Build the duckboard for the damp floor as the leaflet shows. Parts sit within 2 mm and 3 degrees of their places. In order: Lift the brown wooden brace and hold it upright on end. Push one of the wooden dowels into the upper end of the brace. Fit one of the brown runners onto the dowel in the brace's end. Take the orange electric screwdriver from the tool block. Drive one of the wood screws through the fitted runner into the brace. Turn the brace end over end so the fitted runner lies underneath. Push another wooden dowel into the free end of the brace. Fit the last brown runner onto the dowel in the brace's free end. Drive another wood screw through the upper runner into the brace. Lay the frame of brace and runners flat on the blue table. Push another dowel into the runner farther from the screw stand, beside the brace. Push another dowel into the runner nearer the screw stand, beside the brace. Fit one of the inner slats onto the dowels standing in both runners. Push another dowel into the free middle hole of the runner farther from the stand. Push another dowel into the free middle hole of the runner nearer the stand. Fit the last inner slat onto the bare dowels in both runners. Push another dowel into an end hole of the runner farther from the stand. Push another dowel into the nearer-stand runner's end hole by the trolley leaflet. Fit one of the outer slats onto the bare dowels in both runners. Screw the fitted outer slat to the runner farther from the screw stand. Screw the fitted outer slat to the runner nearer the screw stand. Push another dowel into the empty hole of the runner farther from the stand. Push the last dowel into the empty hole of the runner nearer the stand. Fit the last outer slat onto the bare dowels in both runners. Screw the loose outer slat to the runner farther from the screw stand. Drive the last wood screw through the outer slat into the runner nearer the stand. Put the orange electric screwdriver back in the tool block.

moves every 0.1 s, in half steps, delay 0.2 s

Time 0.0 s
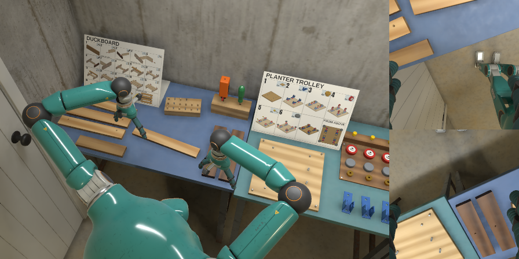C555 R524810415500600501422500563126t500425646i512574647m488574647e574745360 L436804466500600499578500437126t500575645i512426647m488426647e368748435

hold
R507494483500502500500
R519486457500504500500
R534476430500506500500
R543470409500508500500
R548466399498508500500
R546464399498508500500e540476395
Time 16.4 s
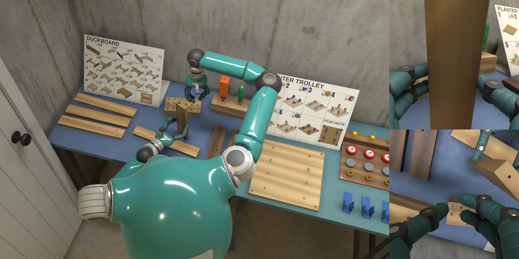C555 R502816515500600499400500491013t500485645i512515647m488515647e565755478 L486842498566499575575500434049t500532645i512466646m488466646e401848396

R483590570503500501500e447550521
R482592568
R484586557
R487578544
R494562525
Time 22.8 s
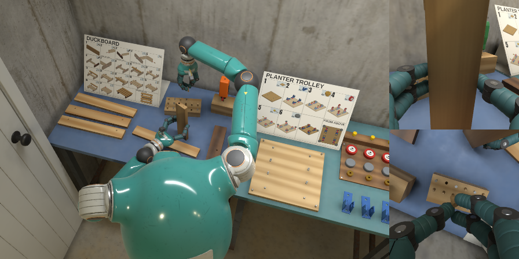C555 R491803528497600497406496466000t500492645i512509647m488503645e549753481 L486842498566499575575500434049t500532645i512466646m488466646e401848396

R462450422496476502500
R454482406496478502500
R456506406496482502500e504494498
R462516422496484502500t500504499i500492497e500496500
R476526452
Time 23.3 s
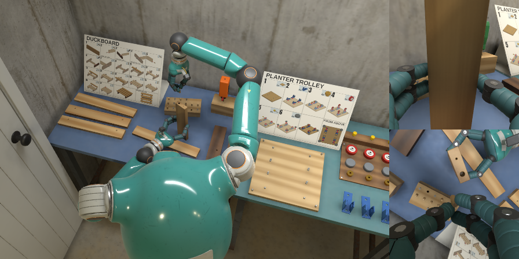C555 R482795508496600494414494449000t500492645i512509647m488503645e551747479 L486842498566499575575500434049t500532645i512466646m488466646e401848396

R492534484498496500500
R500524500
hold
R500502500
hold
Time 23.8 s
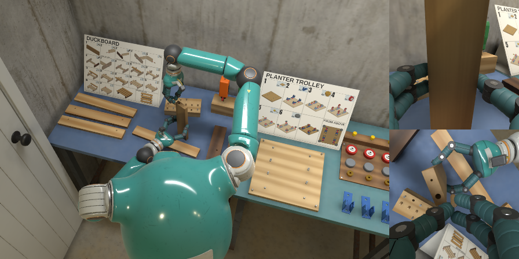C555 R479800502496600493417493445000t500492645i512508647m488503645e551749480 L486842498566499575575500434049t500532645i512466646m488466646e401849396

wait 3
R500502502
hold
hold
Lt500463485i500533489
hold
R506500506
R518498516
R524500520
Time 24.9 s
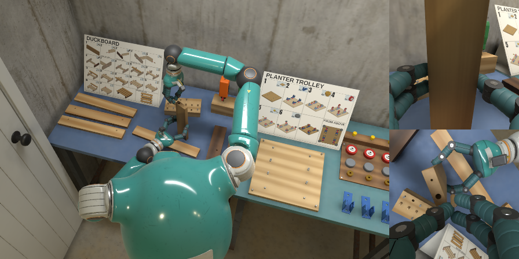C555 R479800502496600493417493445000t500492645i512508647m488503645e551749480 L486842498566499575575500434049t500532645i512466646m488466646e401849396

R520504514
R510506508
hold
hold
hold
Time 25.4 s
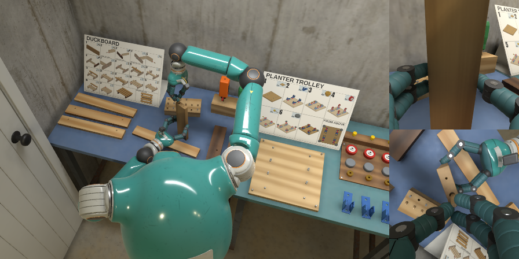C555 R483801505496600493417492445000t500492645i512508647m488503645e553750480 L486842498566499575575500434049t500532645i512466646m488466646e401849396

R500504500
R500506500
R500510500
R500510500
hold
hold
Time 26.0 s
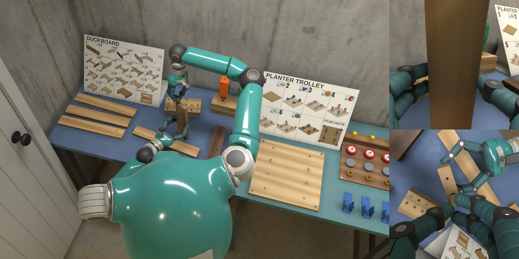C555 R483803505496600493417493445000t500492645i512508647m488503645e553751480 L486842498566499575575500434049t500532645i512466646m488466646e401849396

R500504500
R500506500i500494498
Rt500501499i500498499m500499500
R500502502t500499500i500501500m500501500
R500500502t500497500i500502500m500503500
R500496502t500496500i500503500m500504500
R500484500t500496500i500504500m500505500
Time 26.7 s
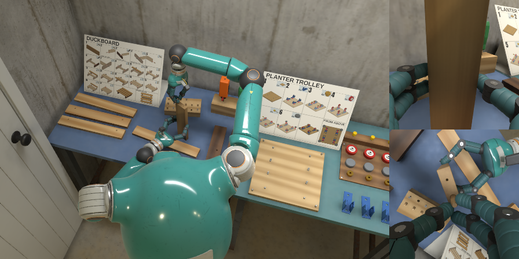C555 R483803505496600493417493445000t500490645i512510647m488504645e554751480 L486842498566499575575500434049t500532645i512466646m488466646e401849396

R500474500t500496500i500505500m500507501
R500472500t500497500i500503500m500507501
R498476498i500501500
R490486486508500496500m500503501
R482496474514500492500m500502501
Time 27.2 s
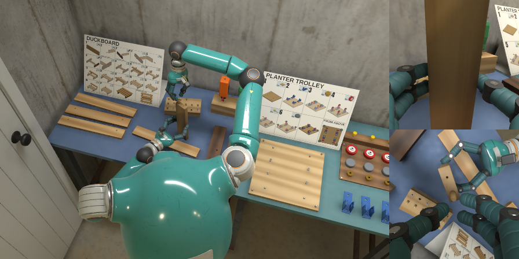C555 R483797505496600493417493445012t500485645i512515647m488513646e553748479 L486842498566499575575500434049t500532645i512466646m488466646e401849396

R486506478512500494500
R494514492e496494498
R500518502
R500516502
R500522500
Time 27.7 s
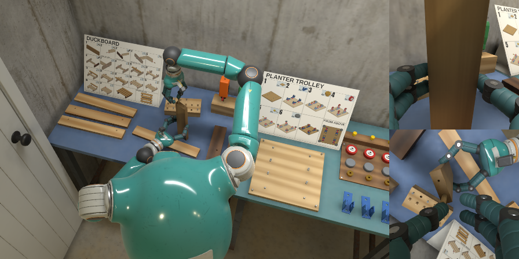C555 R481799501500600500416500445013t500485645i512515647m488514647e551746479 L486842498566499575575500434049t500532645i512466646m488466646e401848396

R500526500
R500534500
R500538500t500497502
R500538500
R502538500t500493504
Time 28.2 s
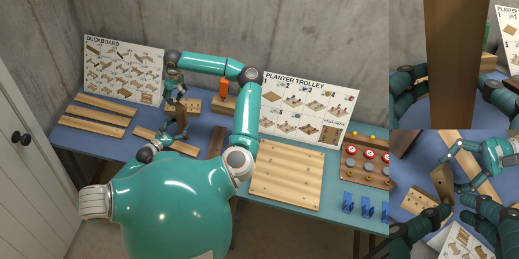C555 R480803501500600501416500445008t500490642i512515647m488514647e552748479 L485841498566499575575500434049t500532645i512466646m488466646e401848396

R502540502t500491505
R502540502t500489506
R500538502t500487507
Rt500485508
Rt500483509
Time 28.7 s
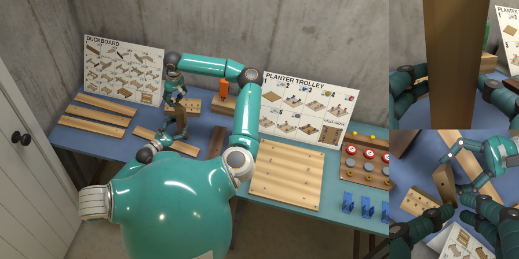C555 R480804501500600502416501445006t500492641i512515647m488514647e552749480 L485841498566499575575500434049t500532645i512466646m488466646e401848395

Rt500482509
R502536500t500481509
R502542500496500500500t500481508
R502546502t500481507
Rt500481507
Rt500481507
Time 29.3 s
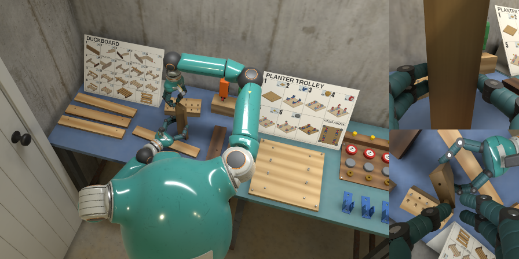C555 R480804501500600502416501445010t500487644i512515647m488514647e551749480 L485842498566499575575500434049t500532645i512466646m488466646e401848396

Rt500481506
hold
R504542502t500479505i500503500m500504500
R504516502t500471503i500511500m500512500
R508484500t500461501i500519500m500520500 L498504500
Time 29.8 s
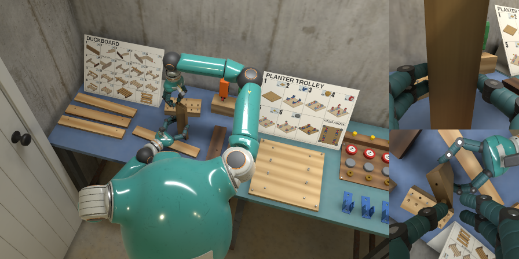C555 R480804501500600502416502445014t500483645i512515647m488514647e551749480 L486842498566499575575500434049t500532645i512466646m488466646e401848396

R526450494496506502500t500454496i500524500m500524500
R544418480500512502500t500490497e544454474
R572448462500522500500t500508499e572464468
R594486452498528500500t500515501e596484462
R606506450496530500500e606496456
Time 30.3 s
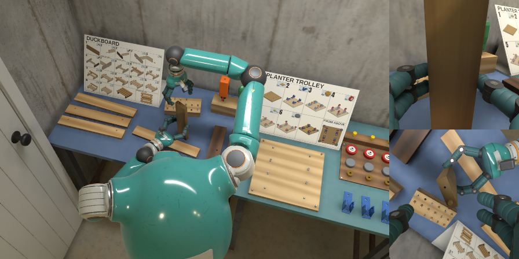C555 R487792498500600501413501451079t500444645i512540647m488540647e560742476 L485841498566500575575500434049t500532645i512466646m488466646e401849396

R602510452498530500500e602498448
R582544460498532500500t500502500e582512456
R560578470498534500500
R540606482498532498500
R532614486498530498500
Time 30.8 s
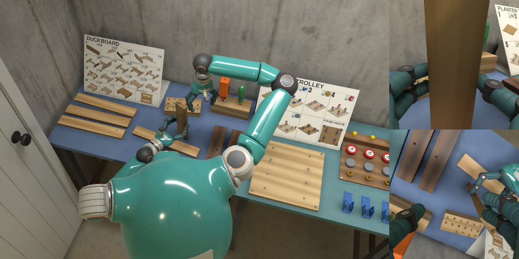C555 R512798485499600501403500478069t500456646i512542647m488542647e585744464 L486841498566500575575500434049t500532645i512466646m488466646e401848396

R528616486498530500500
R526614486500530500500
R528616486500530500500e514536498
R526616486500530500500e512540500
R522606490500526500500e508544504
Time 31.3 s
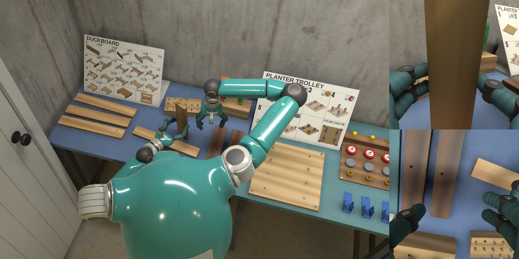C555 R521831481500600500400500509068t500457646i512542647m488542647e591755463 L485841498566500575575500434049t500532645i512466646m488466646e401848396

R518598490500520500500
R510574494500510500500
R504552498500504500500
R500528500
hold
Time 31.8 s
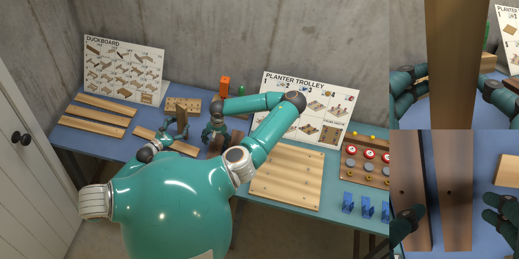C555 R524852479500600500403500524068t500457646i512542647m488542647e591765464 L486841498566500575575500434049t500532645i512466646m488466646e401849396

hold
hold
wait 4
R498520500
R496540500500498500500
R496546498
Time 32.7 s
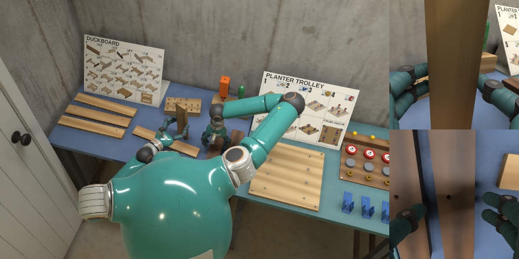C555 R524855479500600500403500524068t500457646i512542647m488542647e591766465 L486841498566500575575500434049t500532645i512466646m488466646e401848396

R498538500t500504500i500496500m500496500
R500532500t500512500i500488500m500488500
R500526500
R500516500t500509498i500493499m500493499
Rt500523493i500484496m500484496
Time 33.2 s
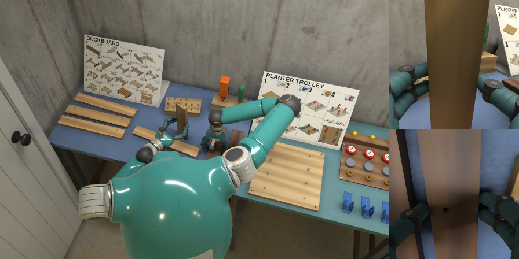C555 R524865479500600500403500523056t500462646i512535647m488535647e589772466 L486842498566500575575500434049t500532645i512466646m488466646e401849396

Rt500537486i500473492m500473492
Rt500539485i500471491m500471491
Rt500540484i500468490m500468490
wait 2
R500472500
R500438500
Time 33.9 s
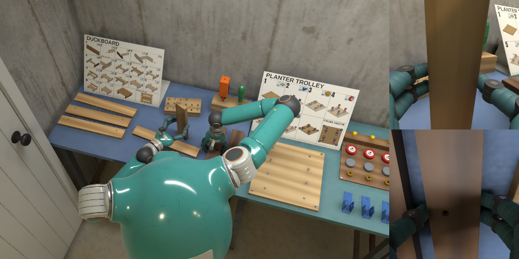C555 R524865479500600500403500523053t500465645i512535646m488535646e589773466 L486842498566499575575500434049t500532645i512466646m488466646e401849396

R496406504500504500500e510442488
R492390504498510500500
R488384506498516500500
R486384508500520498500
R484384508500520498500
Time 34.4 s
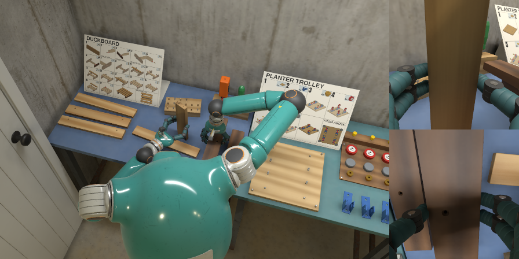C555 R522842479500600500405500530053t500465645i512535646m488535646e591760463 L486842498566499575575500434049t500532645i512466646m488466646e401849396

R482384508500520500500
R484388508498520500500e490452492
R484386510498520500500e486452494
R482386510500520500500e482458498
R476392512500520498500e474462506
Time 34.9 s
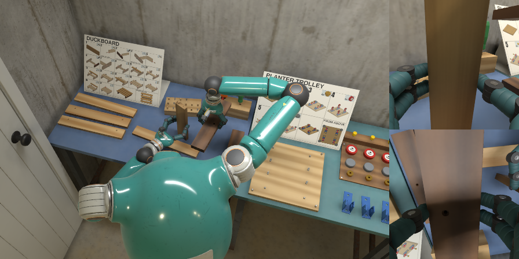C555 R518807482500600500413500549053t500465645i512535646m488535646e590747461 L486842498566499575575500434049t500532645i512466646m488466646e401848396

R448424524500522498500e446468528
R420460538500522500500
R412492542500520500500
R422510538500516500500
R454528522
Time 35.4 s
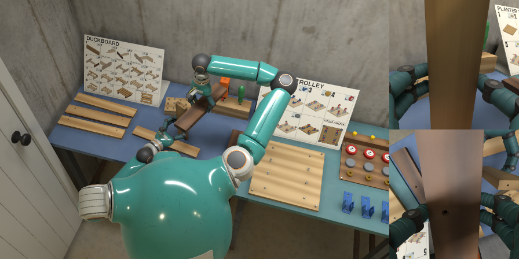C555 R503794489500600500423501564053t500465645i512535646m488535646e574740469 L486842498566499575575500434049t500532645i512466646m488466646e401848396

R484534508
R500522500
R502508500
hold
hold
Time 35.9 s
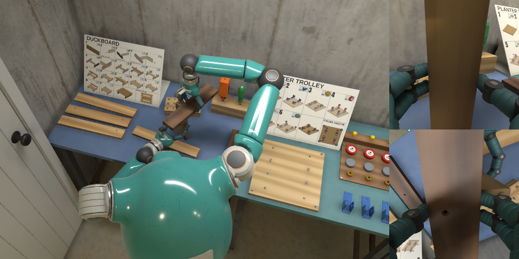C555 R497799491500600499425501566053t500465645i512535646m488535646e569743473 L486842498566500575575500434049t500532645i512466646m488466646e401848396

R480500516
R462502530502502500500
R452506536
R456504536504500502500
R470508526
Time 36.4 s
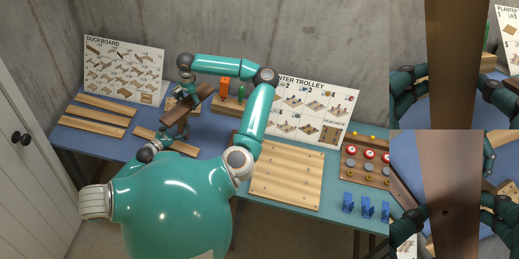C555 R489800498500600500426500567053t500465645i512535646m488535646e562744476 L485842498566499575575500434049t500532645i512466646m488466646e401848396

R484512514e484500504
hold
R498500502
hold
R500500500
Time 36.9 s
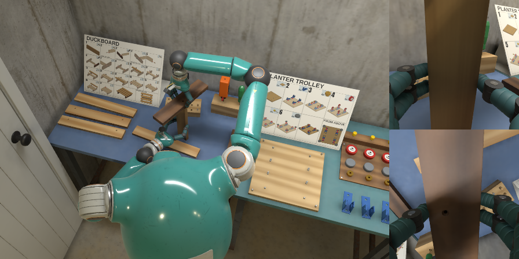C555 R486802500500600502426499567053t500465645i512535646m488535646e557744477 L486842498566500575575500434049t500532645i512466646m488466646e401848396

hold
R500504502
R500510502
R500514500
R500514500
R500514500
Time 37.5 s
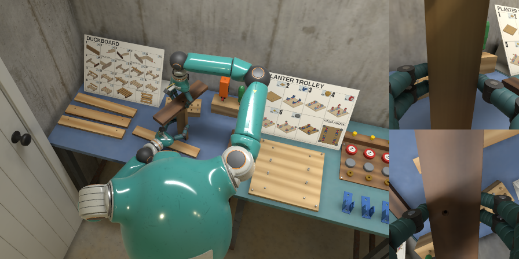C555 R486804500499600502426498567053t500465645i512535646m488535646e558745477 L486842498566499575575500434049t500532645i512466646m488466646e401848396

R500518500
R500520502
R500522502
R500522502
hold
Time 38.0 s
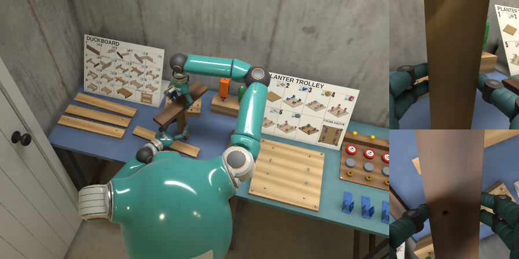C555 R486806500499600502426498567053t500465645i512535646m488535646e558746478 L486842498566499575575500434049t500532645i512466646m488466646e401848396

hold
R500512502t500521495i500483497m500483497
R500506502t500500501i500500501m500500501
R500504500t500499500i500501500m500501500
R500502500t500498500i500503500m500503500
Rt500498500i500504500m500503500
Rt500496500i500506500m500505500
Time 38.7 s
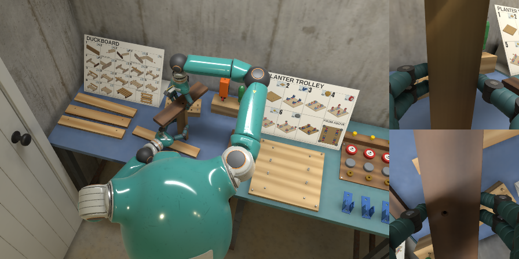C555 R486806500500600502426499567058t500462645i512536647m488536646e558747478 L486842498566499575575500434049t500532645i512466646m488466646e401848396

Rt500496500i500504500
hold
R500496500
R500472500
R504448506500504500500
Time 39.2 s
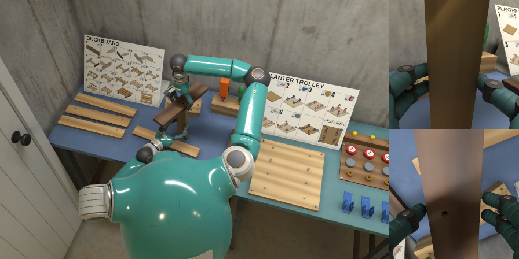C555 R486806500499600502426498567067t500457645i512541647m488541646e558746478 L486842498566500575575500434049t500532645i512466646m488466646e401848396

R526446526500518500500
R552460546500534500500
R572482562498546500500e536492486
R582500572498552500500t500501501e536498488
R582508574500554498500t500508500i500494500m500494500
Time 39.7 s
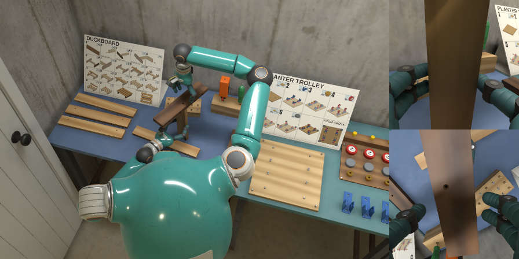C555 R494794507499600502438498579067t500457645i512541647m488541646e563742475 L486842498566500575575500434049t500532645i512466646m488466646e401848396

R584510574500556498500t500503500i500498500m500498500 Lt500463486m500533489
R584510574500556500500t500511498i500491499m500491499
R584510574500554500500t500498500i500501500m500501500
R582510572500554500500i500502500m500502500
R580510570500554500500
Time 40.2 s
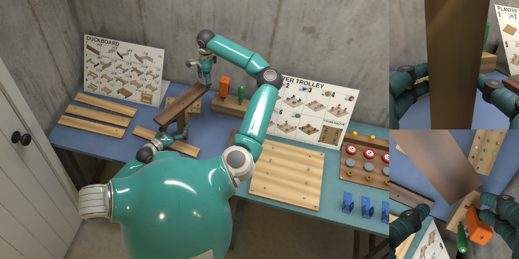C555 R517796526500600501485499599054t500465644i512536646m488536646e569745473 L486842498566500575575500434049t500532645i512466646m488466646e401848396

R574516564500548498500e490510508
R558524552500538498500e486510510
R532530532500522500500
R510534510
R500524500
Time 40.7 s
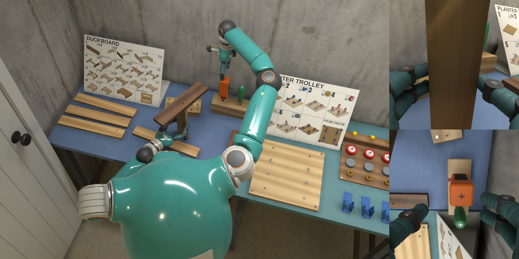C555 R536801542500600499528501596062t500460645i512539647m488539646e567749475 L486842498566499575575500434049t500533645i512466646m488466646e401849396

R500508500
hold
hold
R498526502
R496550502
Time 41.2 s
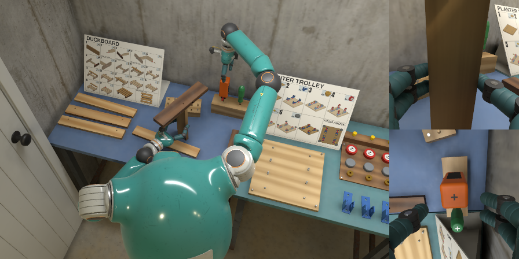C555 R536804542500600500528500596062t500460645i512539647m488539646e568750475 L486842498566500575575500434049t500533645i512466646m488466646e401849396

R496562502
R498560502t500504500i500496500m500496500
R498562500t500510499i500493499m500493500
R498562498t500503500i500497500m500497500
R500552500t500508500i500491500m500491500
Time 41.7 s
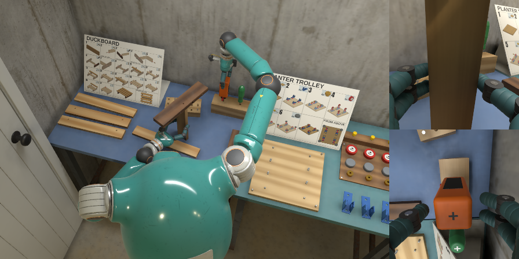C555 R535819543500600500528500596055t500464645i512536646m488536646e569757477 L486842498566500575575500434049t500533645i512466646m488466646e401849396

R500538502t500511501i500489501m500488501e498510502
R500522500i500488500m500488500
Rt500504499i500496499m500497499
Rt500518493i500487496m500487496
Rt500532485i500476491m500476491
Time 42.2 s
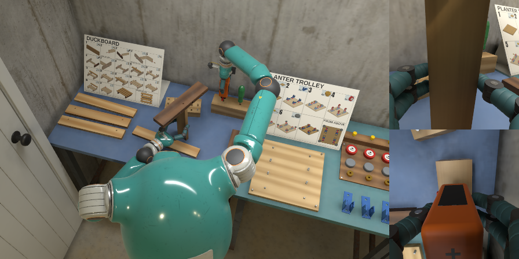C555 R535827543500600500528500596038t500472646i512527647m488527647e569760477 L486842498566500575575500434049t500533645i512466646m488466646e401848396

Rt500536481i500472489m500472489
Rt500537481i500470488m500469488
Rt500536482
Ri500469488
hold
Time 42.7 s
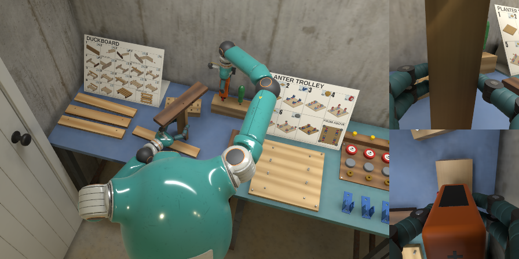C555 R535827543500600500528500596035t500475644i512527646m488527646e569760477 L486842498566499575575500434049t500533645i512466646m488466646e401849396

hold
hold
hold
hold
hold
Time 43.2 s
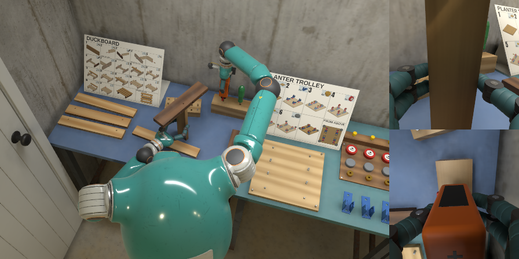C555 R535827543500600500528500596035t500475644i512527646m488527646e569760477 L486842498566499575575500434049t500533645i512466646m488466646e401849396

hold
hold
hold
hold
hold
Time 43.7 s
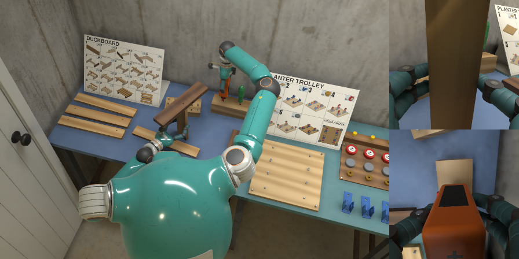C555 R535827543500600500528500596035t500475644i512527646m488527646e569760477 L486842498566499575575500434049t500533645i512466646m488466646e401849396

hold
hold
hold
hold
hold
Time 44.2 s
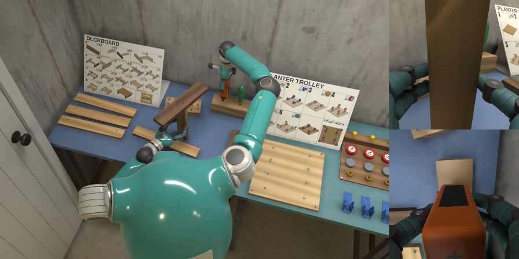C555 R535827543500600500528500596035t500475644i512527646m488527646e569760477 L486842498566499575575500434049t500533645i512466646m488466646e401849396

hold
R500474500 L498478498e510504492
R500446502 L490452490e512508484
R498420500 L470436464
R496416498 L448448438
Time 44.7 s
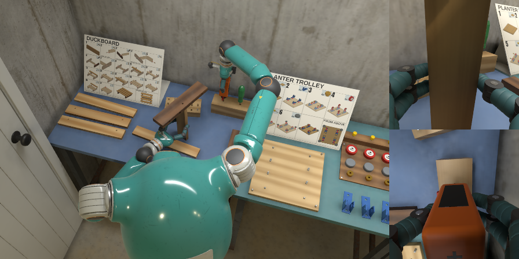C555 R536822543500600500528500596035t500475644i512527646m488527646e569757477 L485837498566500575575500434049t500533645i512466646m488466646e402850394

R488414498500498500500 L434458424
R472420496500494500500 L432462422
R436450490498486498500 L436468428498500500500
R404482484498480498500e446490514 L444470436
R388500480498478500500e440494516 L458478452
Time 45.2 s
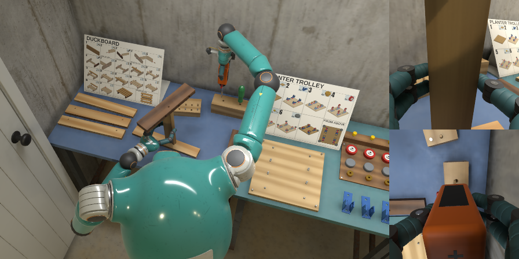C555 R526802541500600499521500598035t500475644i512527646m488527646e564750477 L467826478566502575575500434049t500533645i512466646m488467646e389848377

R388500480500478500500e436496514 L472484468
R388500480500478500500e430500514 L486492484
R390502482500478502500e426504512 L496496494
R406520484498480502500e434512510
R428530488500484500500
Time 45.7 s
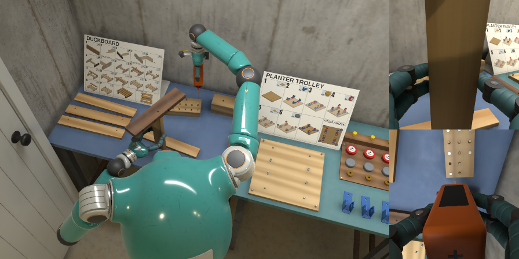C555 R499803537500600499502501600035t500475644i512527646m488527646e546749481 L462823472566501575575499434049t500533645i512466646m488467646e382845369

R460538492500490500500
R486534496
R502520500
R502506500
hold
